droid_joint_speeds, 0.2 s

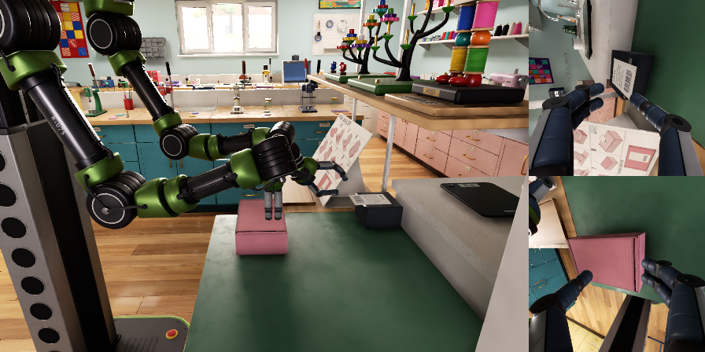R joints 5 17 96 69 -104 109, 557 -105 155, 0 44 -90, 0 -90 -44, 68, tips 0 -43 145, 12 42 147, -12 42 147. L joints -18 24 78 -9 -78 20, 766 65 134, 92 3 -40, -40 -1 -92, 36, tips 0 27 146, 12 -26 147, -12 -26 146. Torso joints 636. Base. Camera 537 -865 514, 0 94 -35, 100 -1 -1

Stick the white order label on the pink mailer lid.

[0.00, 0.00, 0.00, 0.00, 0.00, 0.00, 0.64, 0.000, 0.030, 0.000, 0.000, -0.025, 0.000, 0.000, -0.025, 0.000, 0.02, -0.06, -0.59, -0.27, 1.12, 0.21, 0.71, 0.000, 0.000, 0.000, 0.000, 0.000, 0.000, 0.000, 0.000, 0.000, 0.000, 0.000, 0.000, 0.00]
